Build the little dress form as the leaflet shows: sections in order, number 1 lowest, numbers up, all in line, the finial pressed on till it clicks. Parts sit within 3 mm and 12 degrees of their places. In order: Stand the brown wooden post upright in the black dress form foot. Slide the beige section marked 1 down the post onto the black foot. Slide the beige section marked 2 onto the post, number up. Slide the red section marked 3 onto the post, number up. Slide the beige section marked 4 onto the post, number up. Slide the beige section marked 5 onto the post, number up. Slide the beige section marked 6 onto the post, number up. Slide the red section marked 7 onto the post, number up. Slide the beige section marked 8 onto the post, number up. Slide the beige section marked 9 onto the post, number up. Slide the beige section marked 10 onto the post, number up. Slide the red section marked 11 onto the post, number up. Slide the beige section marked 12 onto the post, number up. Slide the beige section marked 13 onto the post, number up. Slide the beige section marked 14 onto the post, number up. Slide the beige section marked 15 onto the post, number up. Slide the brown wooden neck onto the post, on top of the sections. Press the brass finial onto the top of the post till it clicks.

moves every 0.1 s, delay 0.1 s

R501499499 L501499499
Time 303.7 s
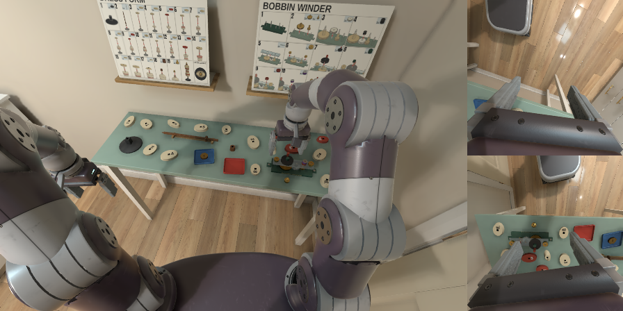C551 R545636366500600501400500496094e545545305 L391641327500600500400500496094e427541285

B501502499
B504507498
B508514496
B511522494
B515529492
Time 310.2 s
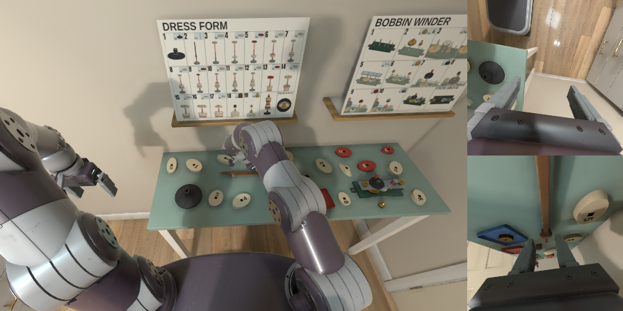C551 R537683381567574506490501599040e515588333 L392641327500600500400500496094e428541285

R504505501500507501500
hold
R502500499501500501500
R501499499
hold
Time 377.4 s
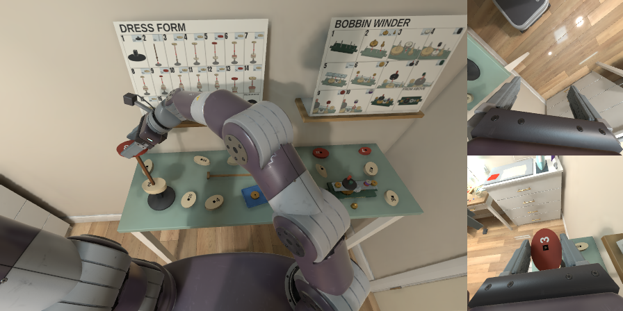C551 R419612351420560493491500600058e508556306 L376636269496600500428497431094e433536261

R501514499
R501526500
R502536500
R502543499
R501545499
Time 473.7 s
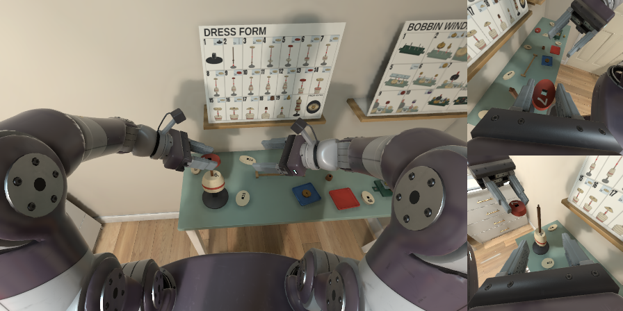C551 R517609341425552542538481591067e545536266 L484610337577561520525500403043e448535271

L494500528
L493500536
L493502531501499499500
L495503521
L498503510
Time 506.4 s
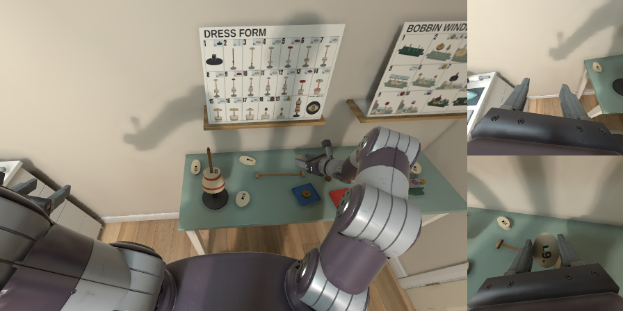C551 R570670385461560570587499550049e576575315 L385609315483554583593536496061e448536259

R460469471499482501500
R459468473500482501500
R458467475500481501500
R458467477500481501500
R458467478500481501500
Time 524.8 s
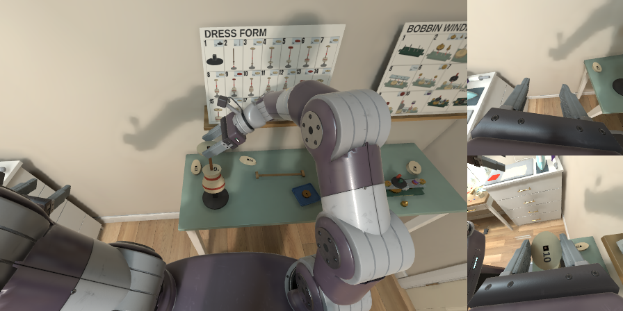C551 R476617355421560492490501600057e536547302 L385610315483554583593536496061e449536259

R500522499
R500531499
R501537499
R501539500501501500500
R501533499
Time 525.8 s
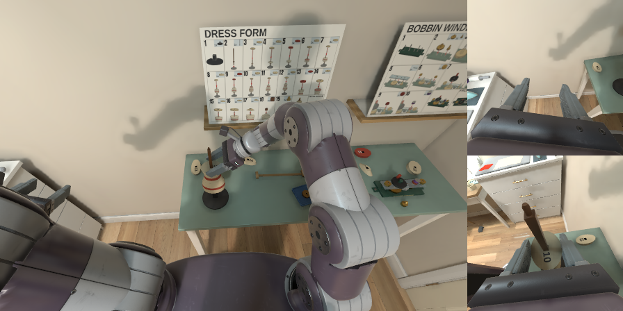C551 R476642355420560493491500600057e534558313 L385610315483554583593536496061e449536259

hold
R500499499500500500518
hold
hold
hold
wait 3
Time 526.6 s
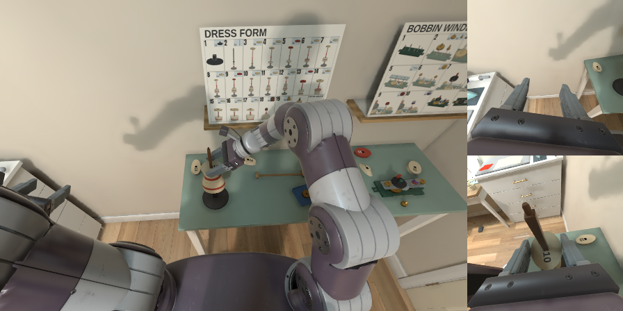C551 R476642355420560493491500600075e533558313 L385610315483554583593536496061e449536259

hold
hold
hold
R504499500500500500518
R508497500
R514495501
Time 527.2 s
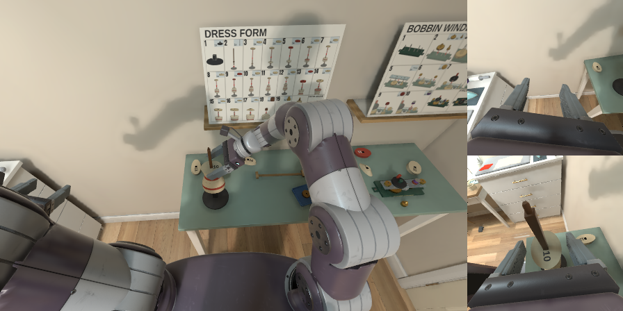C551 R478642355420560493491500600093e534558313 L385610315483554583593536496061e449536259

R520494502
R527495503500501500500
R532498505500504500500
R537505509500508499500
R541511513500511499500
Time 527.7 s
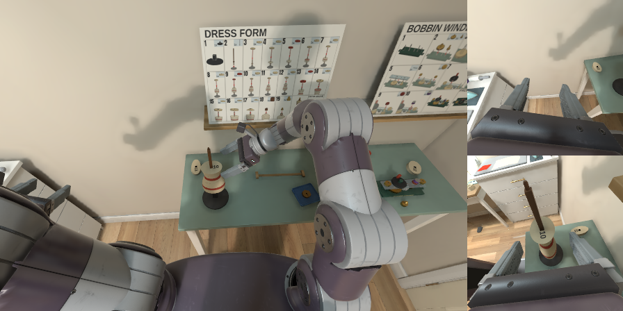C551 R493641358420560498497500600093e542556312 L385610315483554583593536496061e449536259

R545516515500513499500
R547520517500515499500
R548522518500516499500
R549522517500516499500
R549521517500516499500
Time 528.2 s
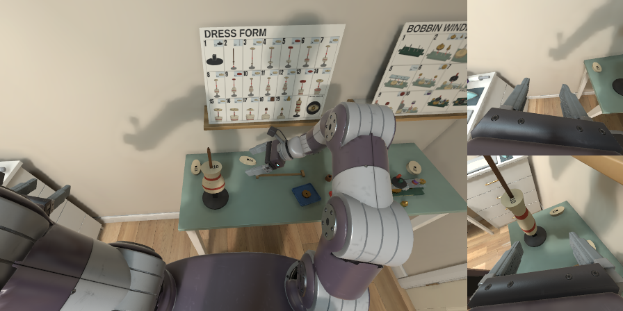C551 R519652367423561520525500597093e556562315 L385610315483554583593536495061e449536259

R549521518500517499500
R549521517499517499500
R549521517499517498500
R549521517500516498500
R550521518500516499500
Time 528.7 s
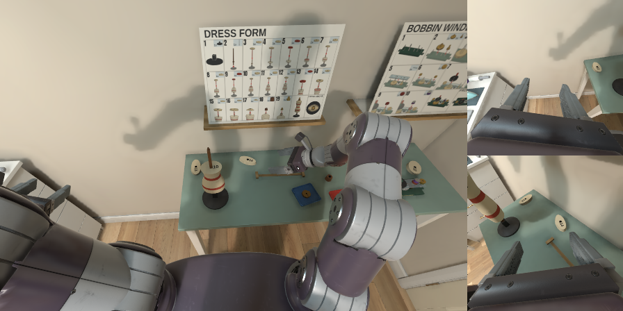C551 R546663377433562541553501585093e569571317 L385610315483554583593536495061e448536259

R550521518500517499500
R550521517500517498500
R550521517500517498500
R550521517500517499500
R551521516500517499500
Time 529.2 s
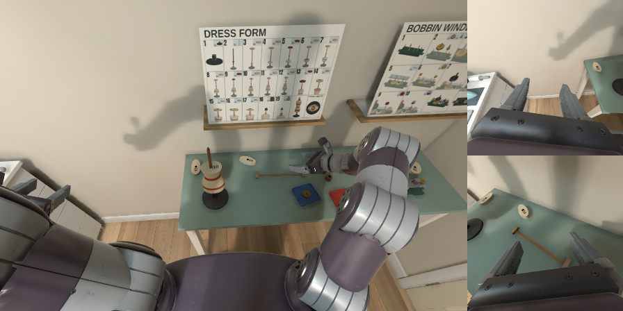C551 R574675387449563559576501565093e581583319 L385609315483554583593536495061e448536259

R551520516500517499500
R551520516499517499500
R550520516499517498500
R545519514500516498500
R538515512500513499500
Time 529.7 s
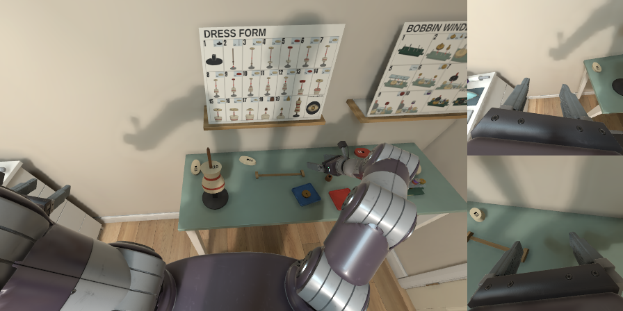C551 R601686395469564570591501540093e590597319 L385609315483554583593536495061e448536259

R527510509500510499500
R517506505500507499500
R508503502
hold
hold
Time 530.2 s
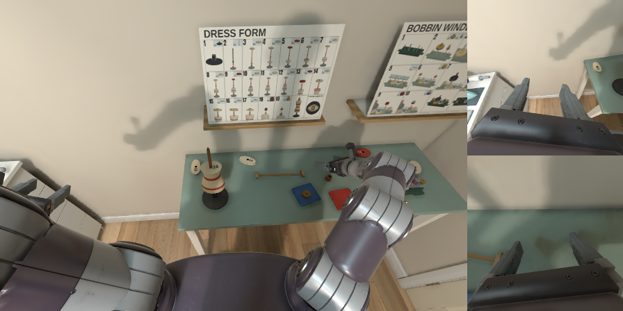C551 R609690398476564573595501531093e593602320 L385609315483554583593536496061e448536259

hold
hold
hold
R498498499
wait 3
B501497500
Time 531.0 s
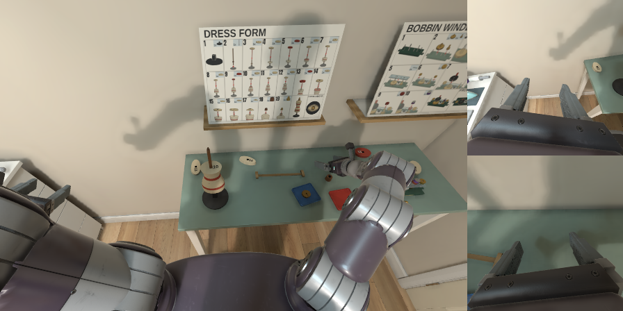C551 R609690398476564573595500531093e592602320 L385609315483554583593536496061e448536259

B503488500
B506476500
B510464500
B513454500
B514447500
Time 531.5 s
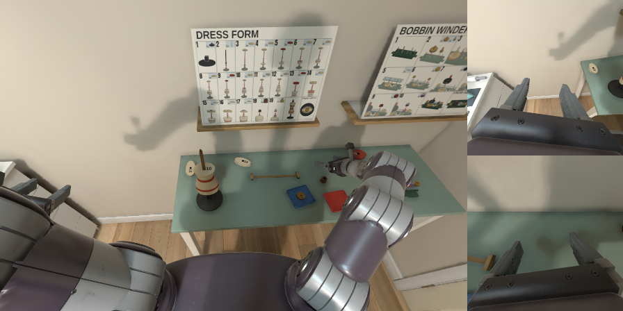C551 R610689398476564573595500531093e597602321 L386610315483553583593536496061e453536261

B515442500
B516441499
B516442499
B514447500
B512454500
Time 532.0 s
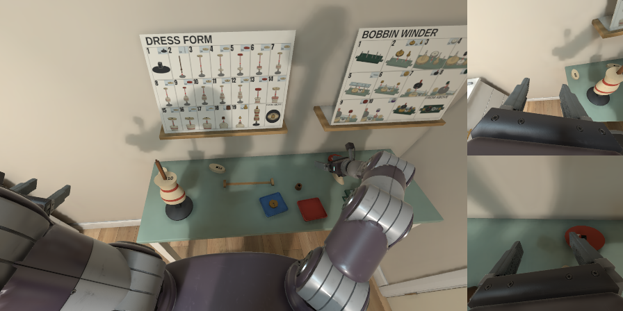C551 R609690398476564573595501531093e595602320 L385609315483554583593536496061e450536260

B510463500
B507474500
B504487500
hold
hold
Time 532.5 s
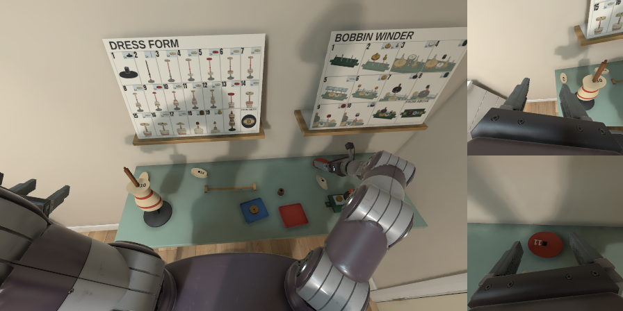C551 R608690398476564573595501531093e590602319 L384609315483554583593537496061e446536259

hold
hold
hold
hold
hold
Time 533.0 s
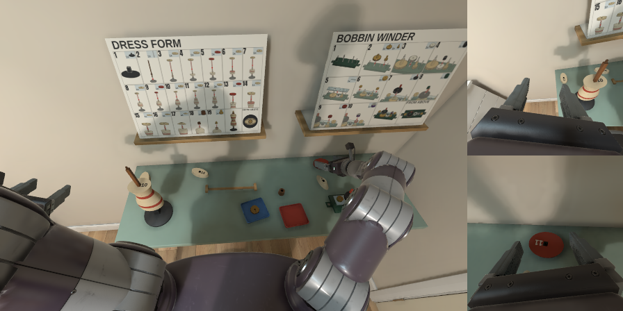C551 R609690398476564573595501531093e592602320 L385609315483554583593536496061e448536259

hold
R498500501
R497502503
R497505504500501500500
R496507505
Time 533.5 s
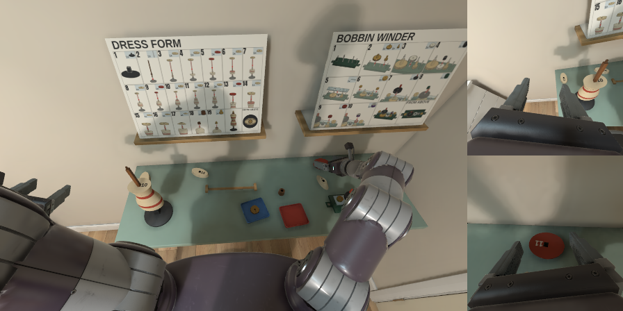C551 R608691399476564573595501531093e592604321 L385609315483554583593536496061e448536259

R496508505
R497509504
R498506503501500499500
R499504501
hold
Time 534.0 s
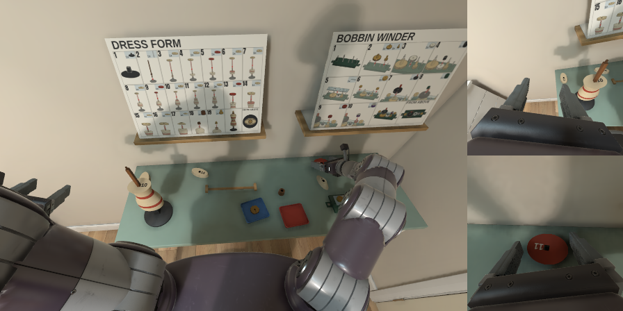C551 R607695402477564573595500530093e591608322 L385609315483554583593536496061e448536259

hold
hold
hold
R499499500500500500496
hold
R500499499500500500496
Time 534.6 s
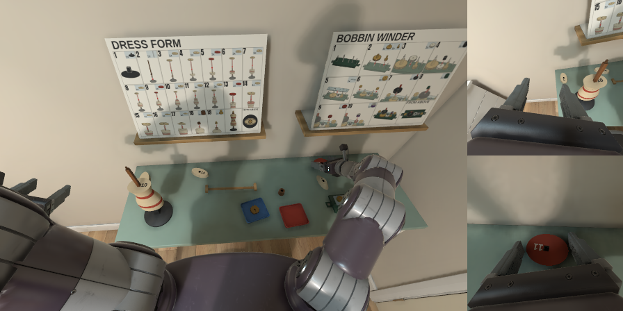C551 R607696402477564573595500530089e591608322 L385609315483554583593536496061e448536259

hold
R500498499500500500496
hold
R499499499500500500496
R499499499
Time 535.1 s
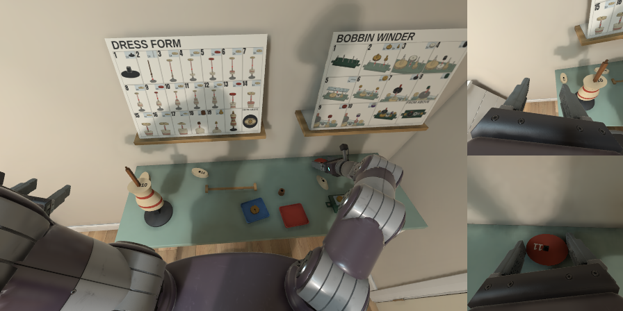C551 R607696402477564573595500530078e591608322 L385609315483554583593536496061e448536259

R499499499500500500496
hold
R499499500500500500496
hold
R500499499
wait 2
R499496499
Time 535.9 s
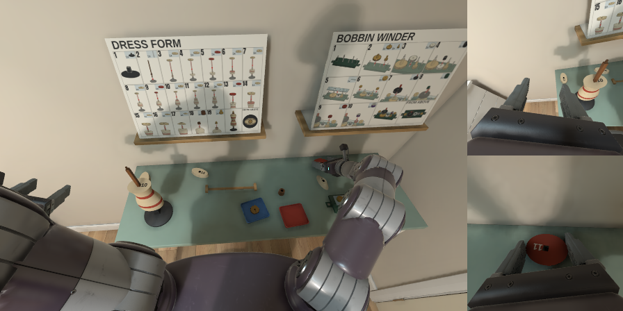C551 R607696402477564573595500530078e591608322 L385609315483554583593536496061e448536259

R499492498
R500486494
R500481487
R500475478
R501473470
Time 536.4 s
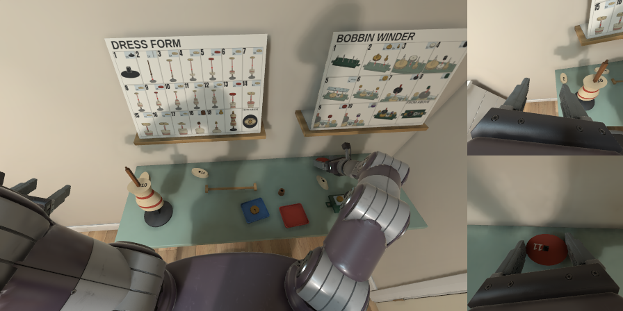C551 R607689398477564573595500530078e591599319 L385609315483554583593536496061e448536259

R501476467
R500480469
R500486477
R500491485
R499495492
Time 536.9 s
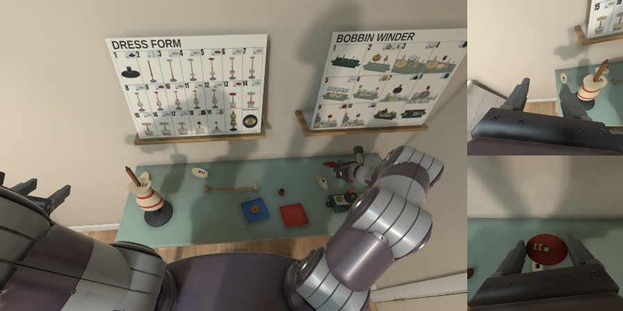C551 R608679383477564573595500530078e592586311 L385609315483554583593536496061e448536259

hold
hold
hold
B499502500
B497507500
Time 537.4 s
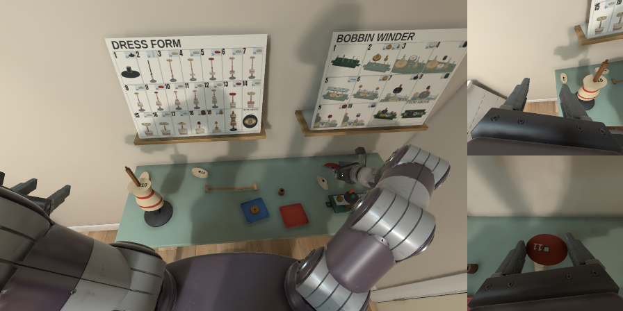C551 R608679382477565573595500530078e592586310 L385609315483554583593536496061e448536259

B493515500
B489523500
B486531500
B482538500
B479544500
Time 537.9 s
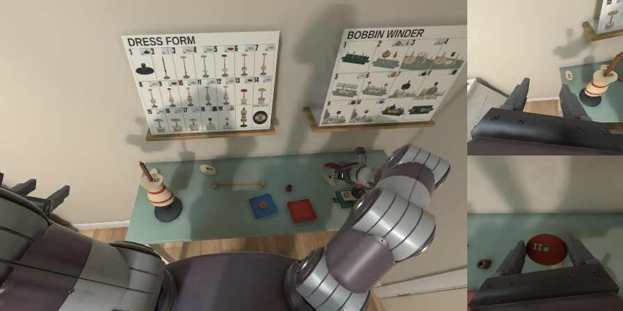C551 R607678381477565573595500530078e591585310 L384609315483554583593536496061e447536259

B477549500
B475553500
B474557500
B472560500
B471562500
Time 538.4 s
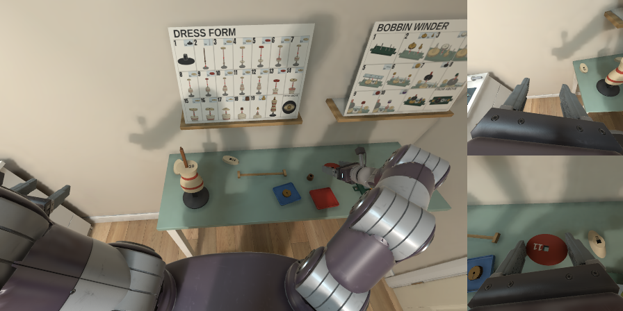C551 R607678382477565573595500530078e592586310 L385609315483554583593536496061e448536259

B471562500
B471561500
B472560500
B473558500
B475554500
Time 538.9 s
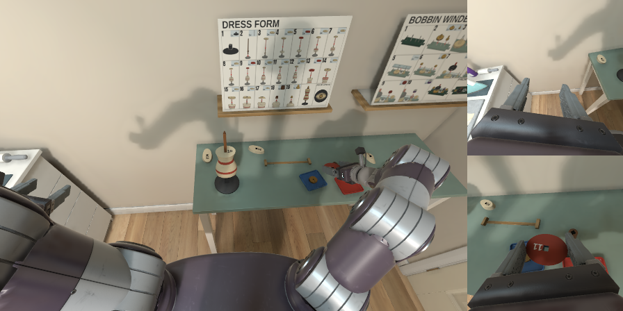C551 R608678382477564573595500530078e592586311 L385609315483554583593536496061e449536259

B477549500
B480544500
B482538500
B485531500
B489524500
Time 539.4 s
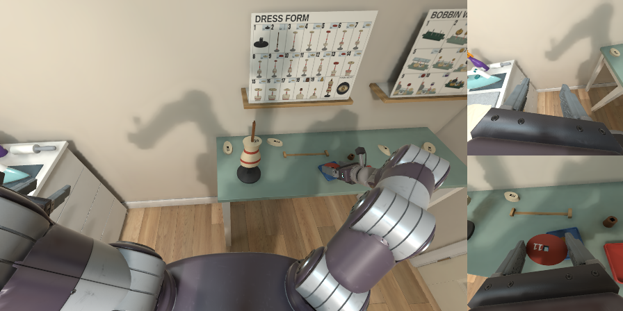C551 R608678382477564573595500530078e593586311 L385610315483554583593536496061e449536260

B493516500
R502501501 B496508500
hold
hold
hold
